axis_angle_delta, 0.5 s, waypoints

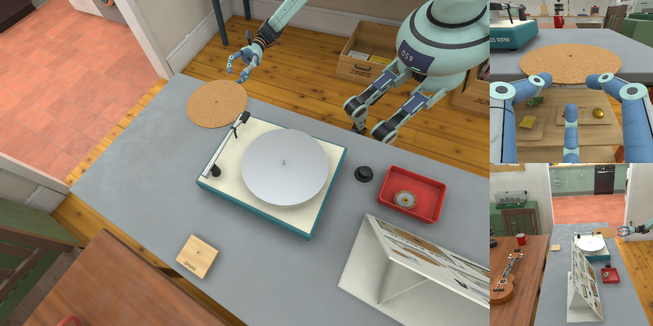R 686 -260 8, 87 48 -8, 39 -78 -50, 46, tips 0 -35 147, 25 14 147, -25 14 146. Base. Camera 929 428 625, -11 -47 -87, -87 48 -15

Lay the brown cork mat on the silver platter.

position: 1.7 1.0 -0.1; rotation: 0.24 -0.97 -0.04 0.5; gripper: 2.7; thumb: 0.0 0.9 0.0; index: -0.4 -0.2 0.0; middle: 0.4 -0.1 0.0
base: 0.0 0.0 0.0
